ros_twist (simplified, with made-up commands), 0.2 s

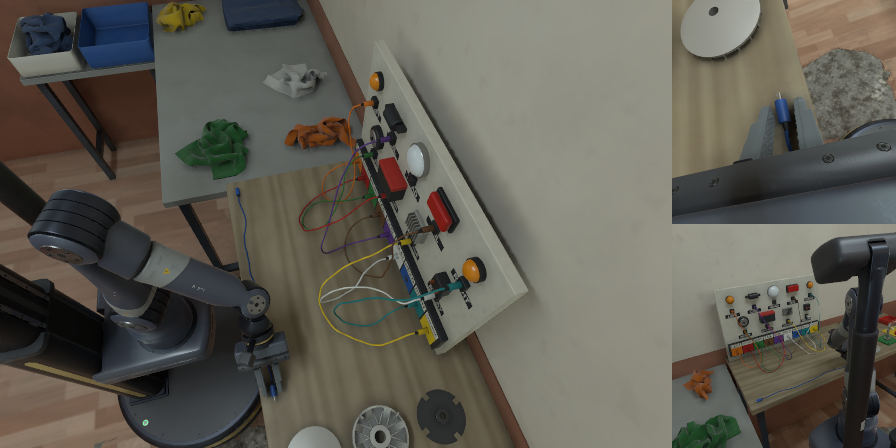R 320 -257 16, 0 -70 -71, -100 0 0, 23. Base. Camera 394 -395 925, 17 49 -86, 96 -27 4

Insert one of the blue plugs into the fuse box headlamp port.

twist: {linear: {x: 0.000, y: 0.000, z: 0.000}, angular: {x: 0.00, y: -0.02, z: 0.00}}
gripper: {position: 0.001}
cmd_vel: {linear: {x: 0.000, y: 0.000}, angular: {z: 0.00}}
